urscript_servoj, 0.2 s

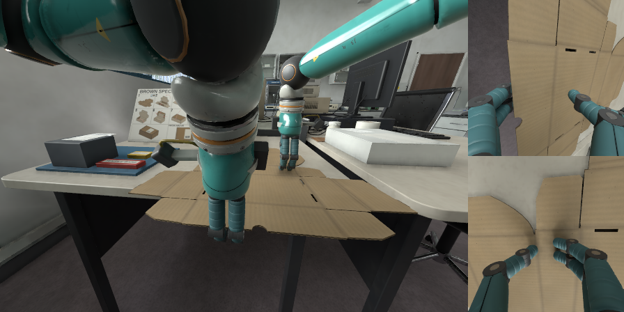R joints 120 40 -100 68 -79 68 52, 632 -86 20, 9 -1 -100, -100 0 -9, 23, tips 0 -21 146, 12 19 146, -12 19 145. L joints 107 41 -88 135 -131 97 119, 404 37 30, 50 0 -86, 86 -1 50, 70, tips 0 44 146, 12 -43 147, -12 -43 147. Torso joints 368. Base. Head 7 18. Camera 185 11 184, 94 11 -31, 12 -99 0
servoj([2.0909, 0.6994, -1.7533, 1.1926, -1.3738, 1.1811, 0.9063]) # right
rq_move(208) # right
set_thumb([0.000, -0.021, 0.146]) # right
set_index([0.012, 0.019, 0.146]) # right
set_middle([-0.012, 0.019, 0.145]) # right
servoj([1.8756, 0.7166, -1.5372, 2.3586, -2.2834, 1.6854, 2.0802]) # left
rq_move(113) # left
set_thumb([0.000, 0.044, 0.146]) # left
set_index([0.012, -0.043, 0.147]) # left
set_middle([-0.012, -0.043, 0.147]) # left
set_torso([0.368])
set_base([0.000, 0.000, 0.0000])
set_head([0.1190, 0.3195])

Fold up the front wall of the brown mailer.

servoj([2.0821, 0.6925, -1.7589, 1.1877, -1.3812, 1.1706, 0.9102]) # right
rq_move(202) # right
set_thumb([0.000, -0.022, 0.146]) # right
set_index([0.012, 0.022, 0.147]) # right
set_middle([-0.012, 0.022, 0.147]) # right
servoj([1.9534, 0.7916, -1.4231, 2.3352, -2.0561, 1.6359, 1.9822]) # left
set_base([0.000, 0.000, 0.0001])
set_head([0.1184, 0.3181])
